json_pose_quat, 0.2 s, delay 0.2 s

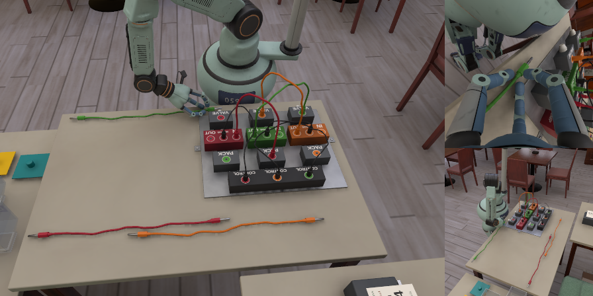R 132 -129 20, -15 76 -64, 79 48 38, 18, tips 0 -18 147, 15 9 147, -13 9 146. Base. Camera 1067 -35 884, -65 -1 -76, -3 100 1
{"arm": {"position": [0.132, -0.129, 0.020], "rotation": [0.247, -0.376, -0.824, -0.346], "gripper": 0.018, "thumb": [0.000, -0.018, 0.147], "index": [0.015, 0.009, 0.147], "middle": [-0.013, 0.009, 0.146]}, "base": [0.000, 0.000, 0.000]}

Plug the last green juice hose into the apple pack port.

{"arm": {"position": [0.132, -0.128, 0.016], "rotation": [0.246, -0.377, -0.823, -0.345], "gripper": 0.014, "thumb": [0.000, -0.013, 0.147], "index": [0.011, 0.007, 0.147], "middle": [-0.013, 0.005, 0.147]}}
